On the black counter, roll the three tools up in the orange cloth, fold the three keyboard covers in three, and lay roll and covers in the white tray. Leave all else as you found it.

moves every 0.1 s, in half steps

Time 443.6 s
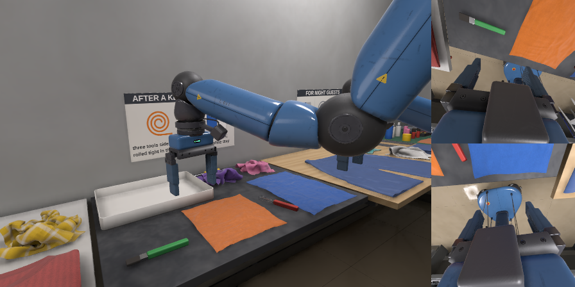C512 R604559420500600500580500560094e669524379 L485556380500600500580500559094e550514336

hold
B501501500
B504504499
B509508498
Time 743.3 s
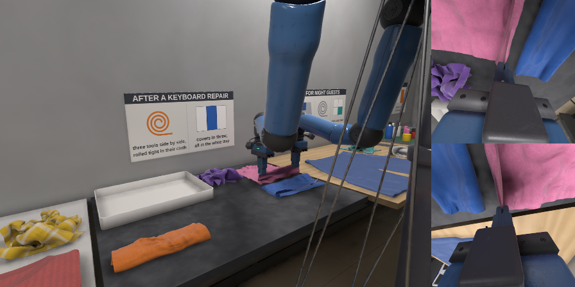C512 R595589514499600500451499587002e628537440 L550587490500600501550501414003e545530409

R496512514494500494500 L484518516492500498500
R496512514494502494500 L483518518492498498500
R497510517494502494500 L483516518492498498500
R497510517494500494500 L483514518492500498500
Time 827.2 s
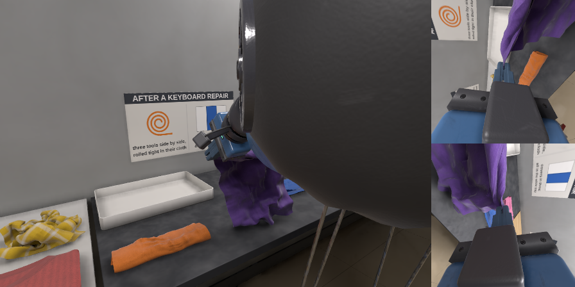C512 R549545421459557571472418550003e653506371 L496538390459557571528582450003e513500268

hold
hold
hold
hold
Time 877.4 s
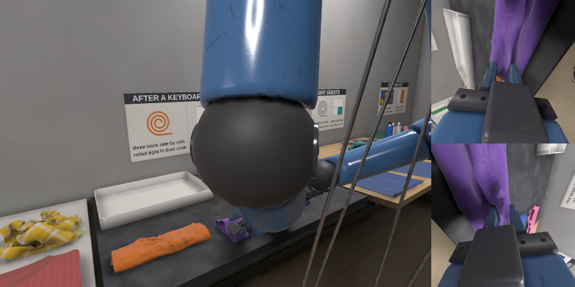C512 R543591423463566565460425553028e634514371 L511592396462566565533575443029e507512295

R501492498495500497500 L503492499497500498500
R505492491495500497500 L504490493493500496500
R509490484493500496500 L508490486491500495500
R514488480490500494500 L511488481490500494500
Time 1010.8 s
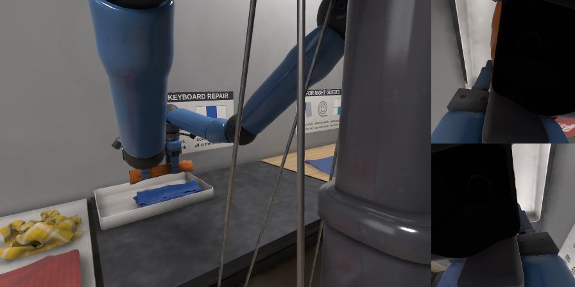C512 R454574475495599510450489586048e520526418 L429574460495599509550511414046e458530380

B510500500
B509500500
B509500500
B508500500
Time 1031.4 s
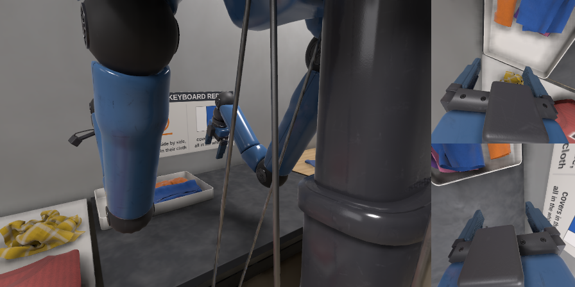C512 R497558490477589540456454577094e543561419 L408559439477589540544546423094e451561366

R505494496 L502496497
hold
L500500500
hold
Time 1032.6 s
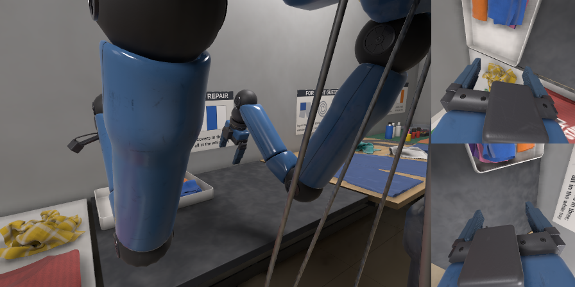C512 R514558463476588541456453576094e557562395 L424558412477588541544547424094e466561341

B452500500
R497504505 B462500500
B475500499
B489500500
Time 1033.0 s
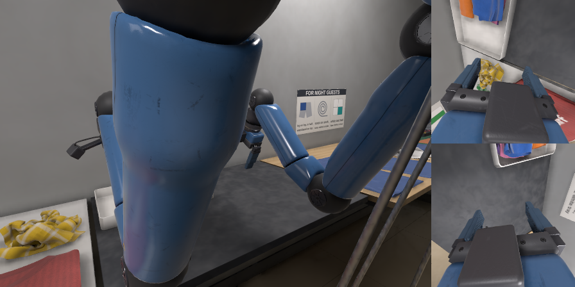C512 R522557450476588541456453576094e567562380 L432558399476588541544548424094e475561326

hold
hold
hold
hold
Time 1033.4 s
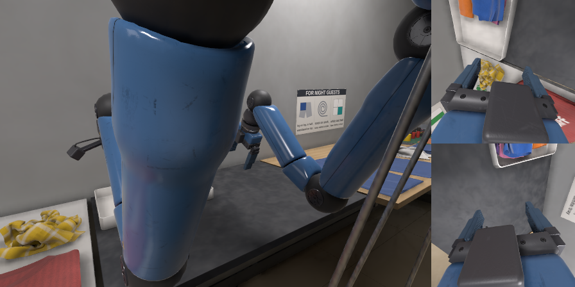C512 R521559452477588540456453577094e567562380 L431559400477588541544547423094e475561326

hold
hold
hold
hold
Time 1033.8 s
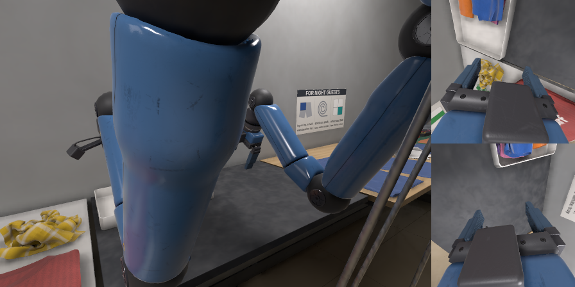C512 R521558451477588541456453576094e567562379 L432558399477588541544547424094e475561326

hold
hold
hold
hold
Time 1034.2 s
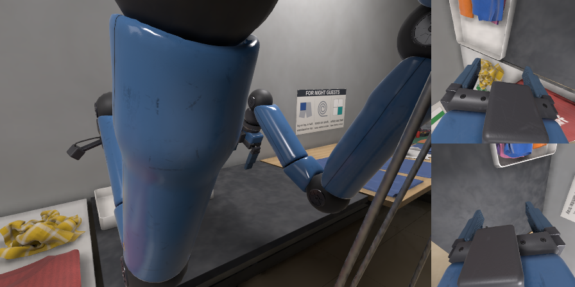C512 R521558451477588541456453576094e567562379 L431558399477588541544547423094e475561326

hold
hold
hold
hold
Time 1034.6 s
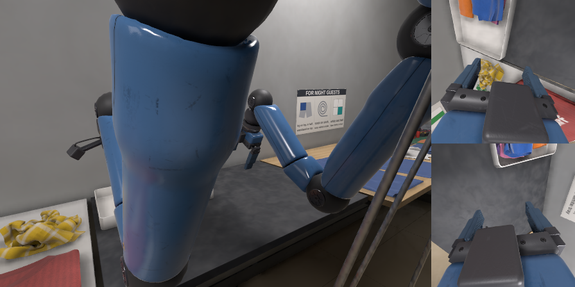C512 R521558451477588541456453577094e567562379 L431558400477588541544547423094e475561326

hold
hold
hold
hold
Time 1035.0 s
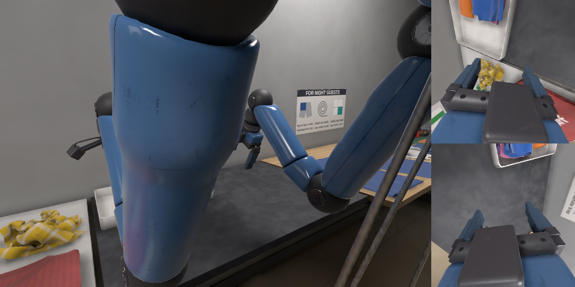C512 R521558451477588541456453577094e567562379 L431558400477588541544547423094e475561326

hold
hold
hold
hold
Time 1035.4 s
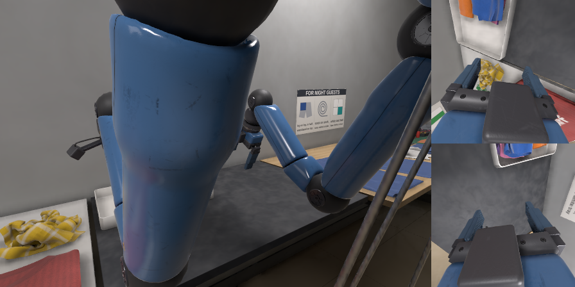C512 R521558451477588541456453577094e567562379 L431558400477588541544547423094e475561326

done
